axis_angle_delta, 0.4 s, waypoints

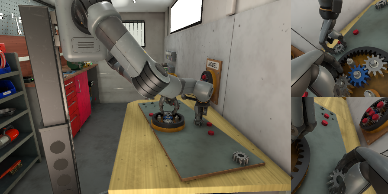R 574 -182 885, -1 0 -100, 69 72 -1, 40, tips 17 16 124, 26 70 124, 6 74 125, -14 43 56. L 444 -86 923, 0 0 -100, -89 45 0, 44, tips 17 -16 124, 26 -76 125, 6 -76 124, -14 -43 56. Base. Camera -20 -846 1278, 38 88 -29, 92 -40 -2

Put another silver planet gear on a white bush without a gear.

right position: 0.0 -0.1 0.0; rotation: -0.01 -0.09 -1.00 0.5; gripper: 2.6; thumb: 0.2 2.0 -0.3; index: -0.1 -1.0 -0.2; middle: 0.0 -1.0 -0.3; ring: 0.0 -0.1 0.0
left position: 0.0 0.0 0.0; rotation: 0.01 -0.04 1.00 0.9; gripper: 5.0; thumb: 0.0 0.3 0.0; index: 0.0 -0.4 0.0; middle: 0.0 -0.4 0.0; ring: 0.0 0.1 0.6
base: 0.0 0.0 0.0
